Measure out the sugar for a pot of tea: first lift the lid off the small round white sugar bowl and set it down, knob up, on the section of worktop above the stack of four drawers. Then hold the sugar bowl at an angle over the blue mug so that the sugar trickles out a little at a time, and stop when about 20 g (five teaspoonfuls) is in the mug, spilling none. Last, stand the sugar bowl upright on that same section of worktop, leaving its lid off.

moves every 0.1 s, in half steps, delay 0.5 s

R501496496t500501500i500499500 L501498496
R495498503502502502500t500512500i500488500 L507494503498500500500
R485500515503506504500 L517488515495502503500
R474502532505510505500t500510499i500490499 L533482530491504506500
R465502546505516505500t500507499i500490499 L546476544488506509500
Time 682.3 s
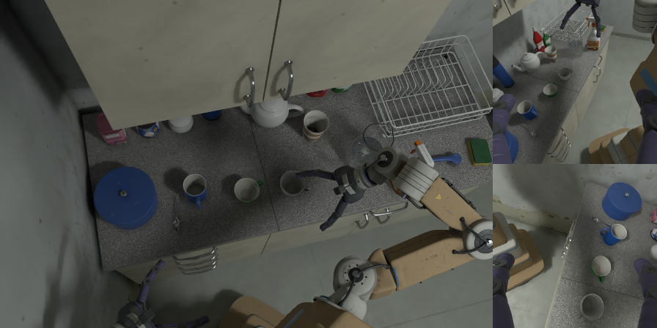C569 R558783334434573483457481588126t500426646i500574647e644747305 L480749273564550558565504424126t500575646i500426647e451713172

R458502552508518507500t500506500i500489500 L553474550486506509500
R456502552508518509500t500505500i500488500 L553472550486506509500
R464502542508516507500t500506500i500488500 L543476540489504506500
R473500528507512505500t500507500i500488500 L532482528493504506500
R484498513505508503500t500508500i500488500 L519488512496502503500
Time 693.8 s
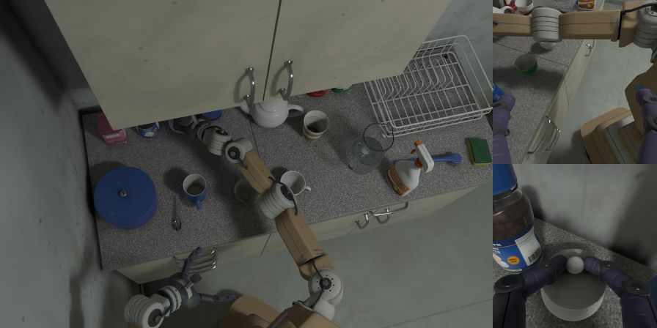C569 R461863434440548564573500568014t500485646i500515646e543835347 L495803290562564545560497420126t500575646i500426647e463773196

R505468493
R505474493
R503484493
R503492493
hold
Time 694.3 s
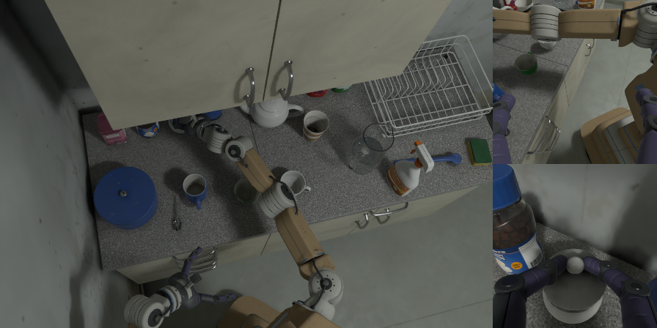C569 R461858434440548564573500568013t500485646i500515646e542832348 L496803289562564545560498420126t500575646i500426647e463773196

hold
hold
hold
R504496491
hold
hold
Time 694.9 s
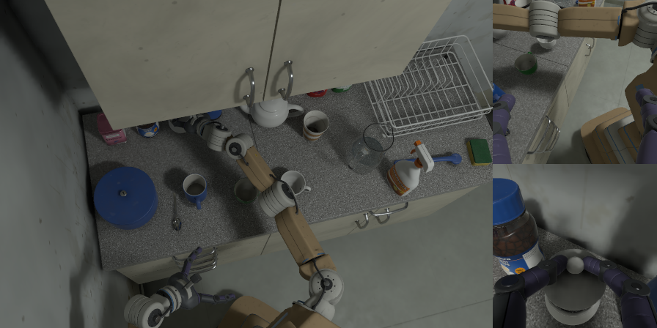C569 R461855434440548564573500568013t500485646i500515646e542831348 L496803290562564545560497420126t500575646i500426647e463773196

R505496493
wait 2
R514498487500496500500
R528498478500492502500
R544498468500486502500
R555500460500480500500e577528519
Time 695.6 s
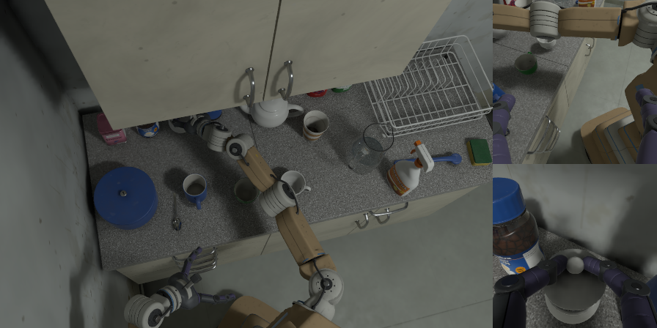C569 R461855433440548564573500568013t500485646i500515646e543832348 L495803289562564545560498420126t500575646i500426647e463773196

R567504451500474500500e592522518
R578510443500470500500
R580514442500470500500
R578518445500470500500
R562528456498476500500
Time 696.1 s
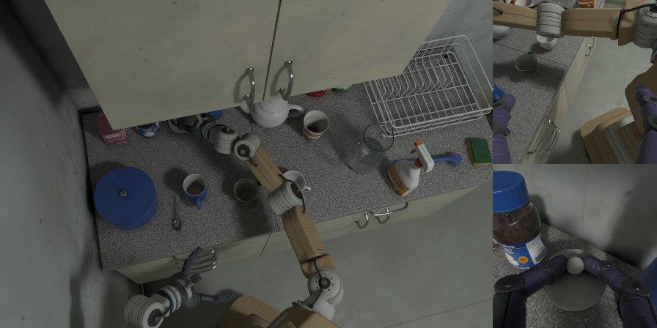C569 R469855428434547559567500575013t500485646i500515646e556839352 L496803290562564545560497420126t500575646i500426647e463773196

R542542469498484500500
R521554483500490500500
R509556492
R503548495
R503536495
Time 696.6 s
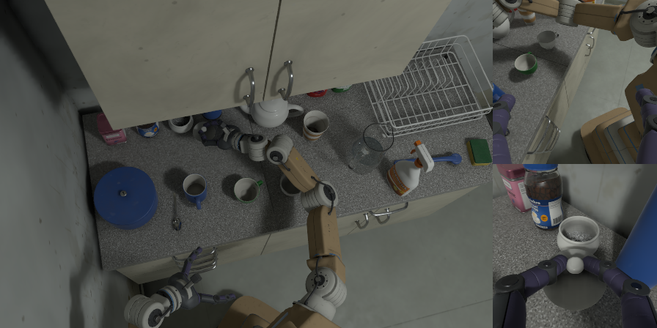C569 R488861415422547541547500588013t500485646i500515646e583843352 L496803289562564545560498420126t500575646i500426647e463773196

R501524496
R501518496
R502508498
hold
hold
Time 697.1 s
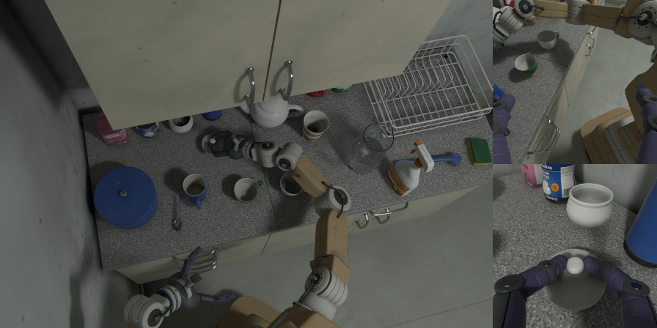C569 R490874413420547538543500590013t500485646i500515646e588848350 L495804290562564545560497420126t500575646i500426647e463773196

R501496496
hold
hold
R500496498
hold
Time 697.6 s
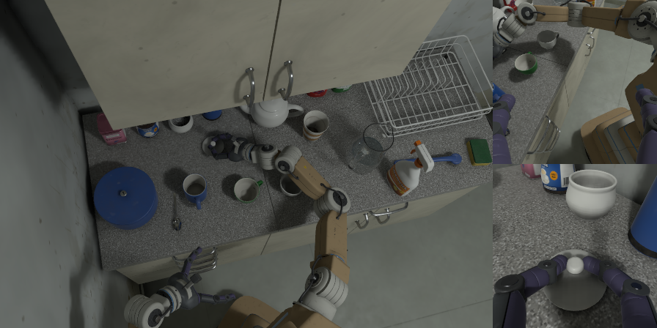C569 R490877413420547538543500590013t500485646i500515646e588849350 L496803289562564545560498420126t500575646i500426647e463773196

R500496498
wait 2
Rt500508497i500488495
Rt500503499i500496499
Rt500499500i500501500
Rt500497500i500503500
Rt500495500i500504500
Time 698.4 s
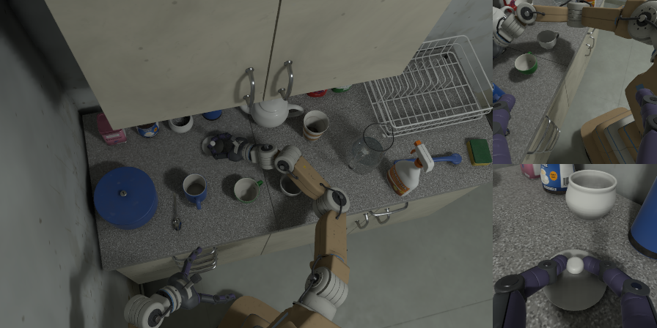C569 R490877413420547538543500590014t500485646i500515646e587850350 L496803289562564545560498420126t500575646i500426647e463773196

Rt500494500i500505500
Rt500497500
Rt500499500i500502500
R501494496t500495500i500506500
R505486495t500483500i500517500
R507476494t500472500i500528500
R509468492t500469500i500534500
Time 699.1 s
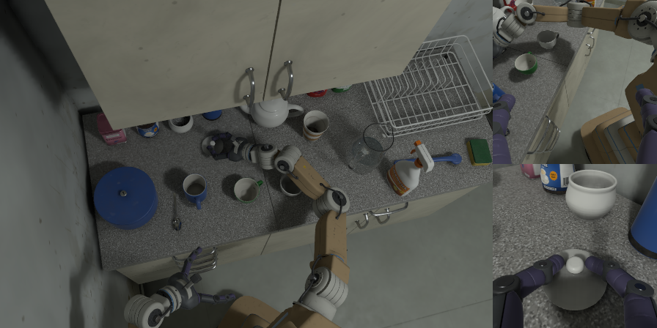C569 R490877413420547538543500590025t500478646i500520647e587850350 L496803290562564545560497420126t500575646i500426647e463773196

R505462495500504500500t500478500
R492464500500508500500t500487500i500514499
R479472506500514498500
R464478514498520498500
R457480517498524498500
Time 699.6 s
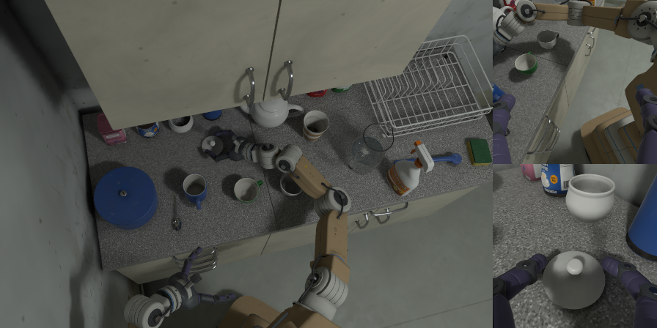C569 R491874413420547538543500590081t500451647i500548648e589848350 L496803289562564545560498420126t500575646i500426647e463773196

R452480516500526500500
R452480516500528498500
R457478517500528498500
R458478515500528498500e422508490
R462480512500526500500e423510485
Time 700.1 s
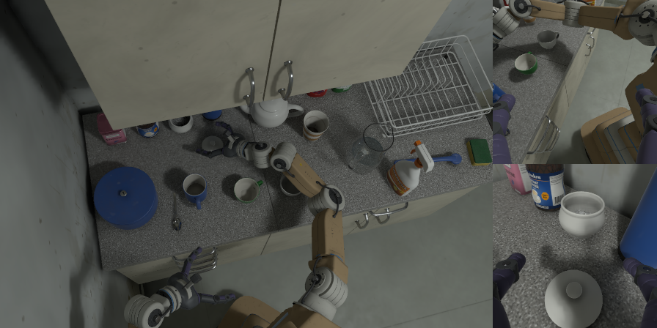C569 R484867416427548548555501583107t500438647i500562647e579848351 L495804290562564545560497420126t500575646i500426647e463773196

R464482512500524500500e429504484
R471482510502520500500e440498486
R477486505502518498500
R484488503500514500500
R490490502500510500500
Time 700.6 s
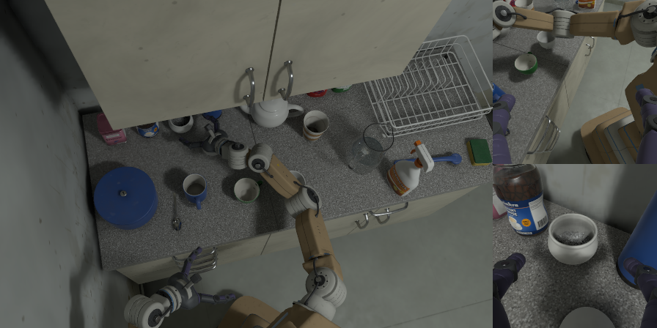C569 R472863422442550565575501566107t500438647i500562647e561849350 L495803289562564545560498420126t500575646i500426647e463773196

hold
hold
R501496496
hold
R500498498
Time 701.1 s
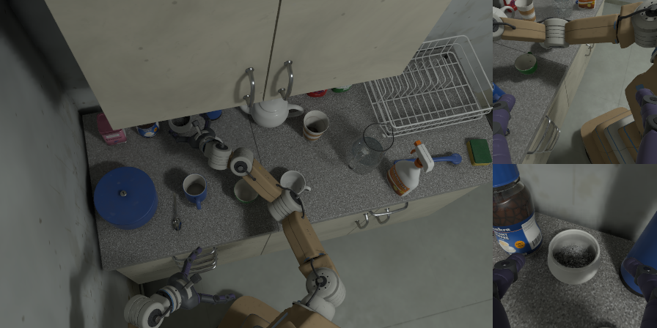C569 R467861424451551571582500557107t500438647i500562647e550848347 L495803289562564545560498420126t500575646i500426647e463773196

R496506503
R492518510
R487530517
R486538519
R488534519502500500500
R489528515t500502500
R492526512t500507500i500492501
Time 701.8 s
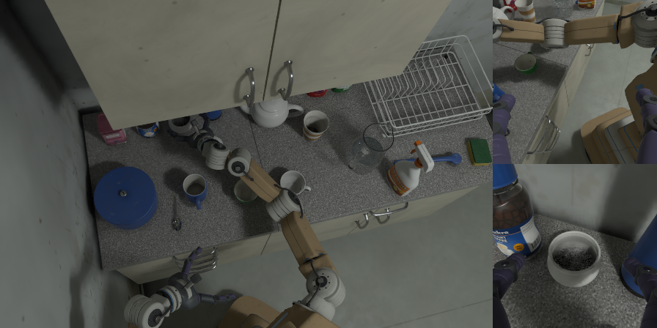C569 R466862426451551571583500556107t500438647i500562647e548847347 L496803289562564545560498420126t500575646i500426647e463773196

R491522508t500503500i500497500
R495518505t500506500i500490501
R496514503t500498500i500501500
R500508500t500504500i500492500
Rt500497499i500504499
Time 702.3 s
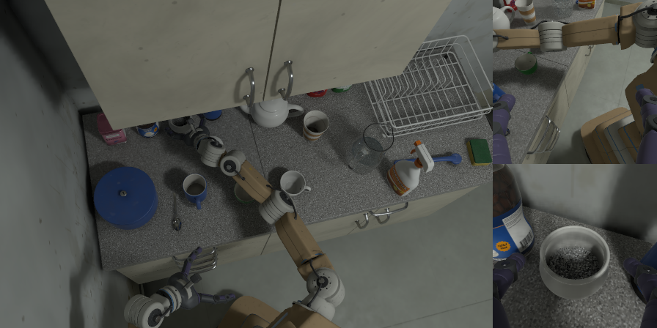C569 R462873432451550571583500556103t500440647i500560647e542845345 L496803289562564545560498420126t500575646i500426647e463773196

hold
Rt500504499i500497499
Rt500507500i500496500
Ri500495500
Rt500503500i500495500
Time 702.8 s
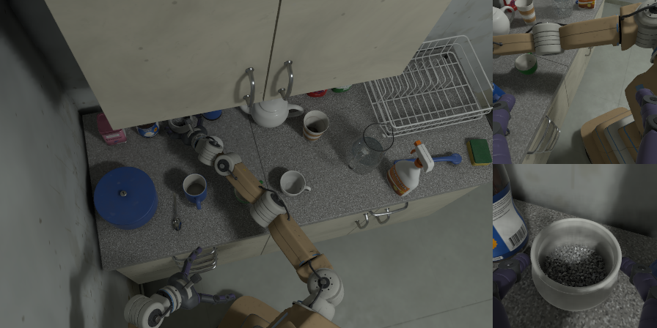C569 R461877434452550572583499556092t500444647i500553647e536841342 L495803289562564545560498420126t500575646i500426647e463773196

hold
Ri500493500
Rt500514501i500476499
Rt500526498i500460493
Rt500530497i500456491
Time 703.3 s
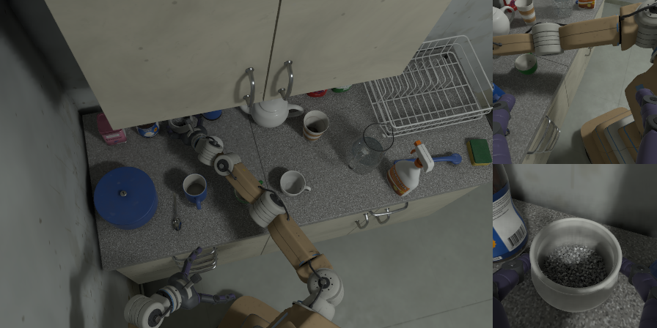C569 R461877434452550572583500556085t500448646i500550647e536841342 L496803290562564545560497420126t500575646i500426647e463773196

R504484491t500531496i500454489
R505472493t500533495
R505458495502500502500
R505452493
R504456491
R503466493
R503480495
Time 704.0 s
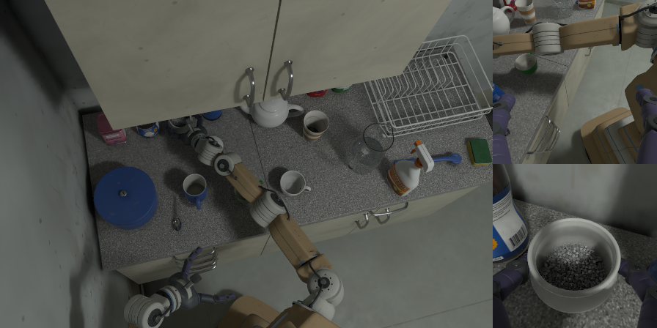C569 R460875434452550572583500556080t500450646i500547647e537841343 L495804290562564545560497420126t500575646i500426647e463773196

R503490493
R503494493
hold
hold
hold
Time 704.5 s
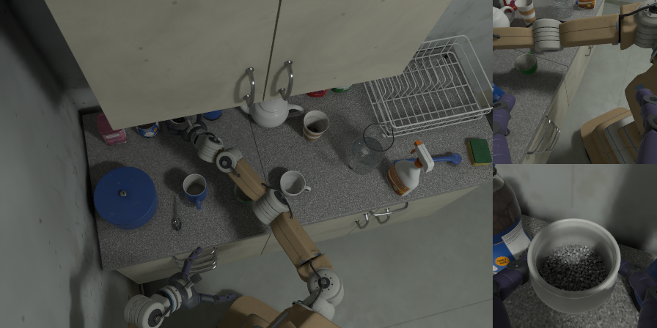C569 R461867434451550572583499556080t500450646i500547647e539840344 L495803289562564545560498420126t500575646i500426647e463773196

hold
R504494491
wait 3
R507490486502496500500
R510488480505490497500
R512488471509482494500e540520514
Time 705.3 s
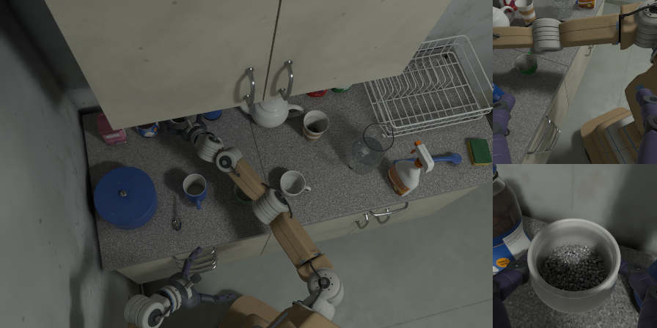C569 R461867433451550572583499556080t500450646i500547647e539840344 L495803290562564545560497420126t500575646i500426647e463773196

R513486465512478491500e546518515
R517484456514474491500
R518480451516468488500
R519478453518466488500
R517478456518468488500
